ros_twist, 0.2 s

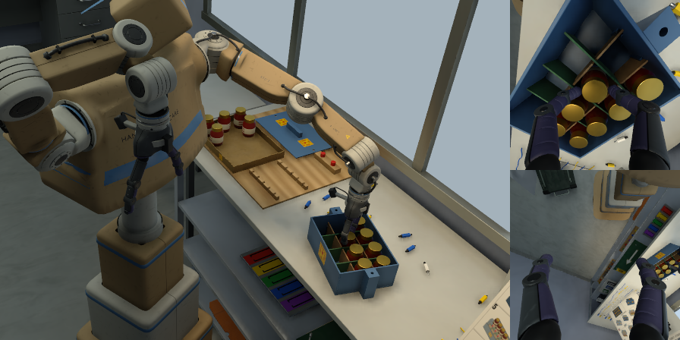R 266 -222 510, 0 0 -100, 0 100 0, 126, tips 0 -74 146, 0 74 147. L 494 355 81, 0 0 -100, -5 100 0, 41, tips 0 29 146, 0 -29 146. Base. Camera 868 -888 1222, -40 70 -59, 84 54 7

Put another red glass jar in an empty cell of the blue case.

right_twist: {linear: {x: 0.001, y: -0.002, z: -0.001}, angular: {x: 0.00, y: 0.00, z: 0.00}}
right_gripper: {position: 0.126}
right_thumb: {thumb_x: 0.000, thumb_y: 0.000, thumb_z: 0.000}
right_index: {index_x: 0.000, index_y: 0.000, index_z: 0.000}
left_twist: {linear: {x: -0.014, y: 0.007, z: 0.084}, angular: {x: 0.00, y: 0.00, z: 0.00}}
left_gripper: {position: 0.043}
left_thumb: {thumb_x: 0.000, thumb_y: 0.006, thumb_z: 0.000}
left_index: {index_x: 0.000, index_y: -0.006, index_z: 0.001}
cmd_vel: {linear: {x: 0.000, y: 0.000}, angular: {z: 0.00}}
